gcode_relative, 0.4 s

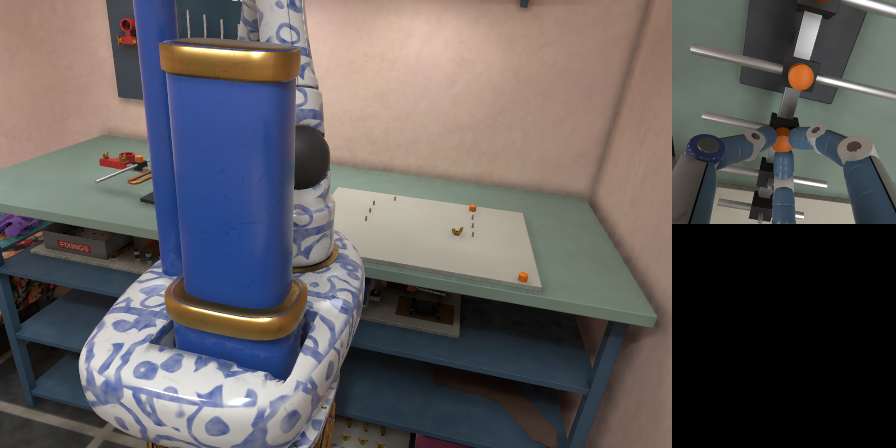R 408 235 106, -1 1 -100, 94 -35 -1, 12, tips 0 -16 145, 12 6 144, -11 6 144. Base. Camera -657 -234 500, 89 20 -41, 24 -97 6

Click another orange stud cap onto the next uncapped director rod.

G91 G1 X-0.2 Y0.4 Z2.1 A0.0 B0.0 C0.0 S21.4
M100 (thumb) 0.0 -13.0 3.1
M100 (index) 14.6 8.0 4.4
M100 (middle) -14.9 8.4 4.3
